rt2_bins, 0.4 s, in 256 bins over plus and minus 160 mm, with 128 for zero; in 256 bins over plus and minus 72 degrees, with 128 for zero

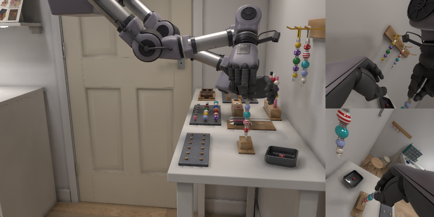R 573 -292 161, 1 0 -100, -15 -99 0, 4, tips 14 36 124, 21 55 126, 5 56 125, -12 43 56, -28 40 51. L 620 -186 142, 0 -98 -19, -95 6 -29, 21, tips 15 -29 125, 22 -65 126, 5 -65 125, -12 -65 122, -32 -65 109. Base. Camera 481 -1140 338, -17 95 -25, 99 17 -2

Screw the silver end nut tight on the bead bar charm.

0 128 129 128 128 128 184 237 127 122 129 128 131 129 128 132 129 128 127 128 128 128 128 128 128 128 128 128 128 201 128 128 128 128 128 128 128 128 128 128 128 128 128 128 128 128 128 128
